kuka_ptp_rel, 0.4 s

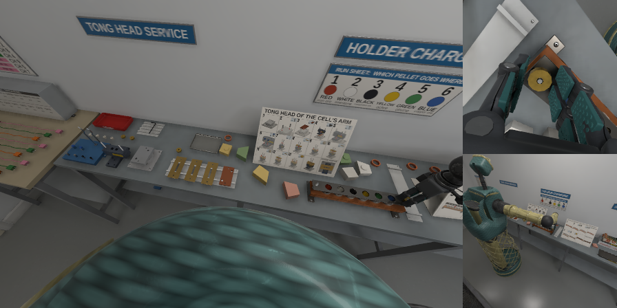R joints 148 87 12 106 -94 -71 167, 551 -648 949, -3 -1 -100, -50 87 1, 38. Torso joints 796. Base. Camera 121 12 1635, 57 14 -81, 23 -97 0

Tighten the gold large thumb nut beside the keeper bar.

PTP_REL {A1 -0.07, A2 0.58, A3 0.71, A4 0.15, A5 -0.49, A6 -0.70, A7 -22.79}
SET_torso({t1 -2.2})
